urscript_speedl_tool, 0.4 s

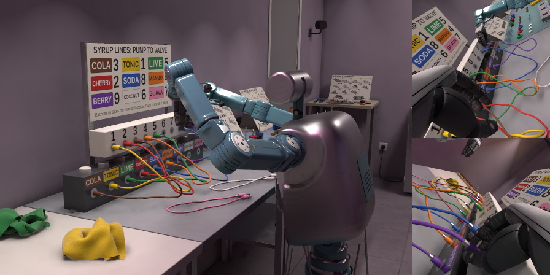R -70 322 2089, -27 90 -34, -40 -42 -81, 9, tips 19 35 124, 24 59 126, 6 59 126. L -81 231 1515, 0 98 20, 17 19 -97, 25, tips 15 -27 124, 24 -67 126, 6 -67 125. Base. Camera 520, 0 18 98, 100 0 0

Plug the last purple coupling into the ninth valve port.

speedl(in_tool([0.027, 0.012, -0.004, 0.00, 0.00, 0.00]), a=5) # right
rq_move(221) # right
set_thumb([0.002, -0.062, 0.024]) # right
set_index([0.008, 0.041, 0.015]) # right
set_middle([0.000, 0.041, 0.018]) # right
speedl(in_tool([0.000, 0.000, 0.000, 0.00, 0.00, 0.00]), a=5) # left
rq_move(189) # left
set_thumb([0.000, 0.000, 0.000]) # left
set_index([0.000, 0.000, 0.000]) # left
set_middle([0.000, 0.000, 0.000]) # left
set_base([0.001, 0.000, 0.000])
